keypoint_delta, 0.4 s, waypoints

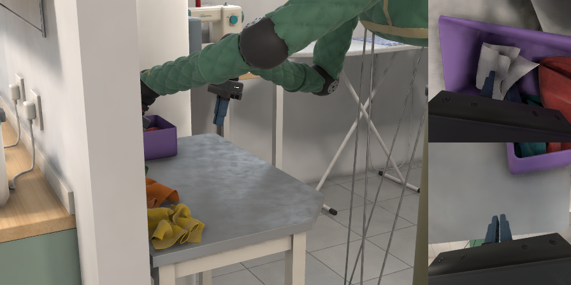R 5 458 1691, -21 97 -13, -50 0 86, 5. L -302 529 1687, -53 81 -25, 73 58 35, 22. Base. Camera 560, 0 30 96, 100 2 0

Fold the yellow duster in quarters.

R519500505506500493498500507 L505493501502501502502503502 B500500500
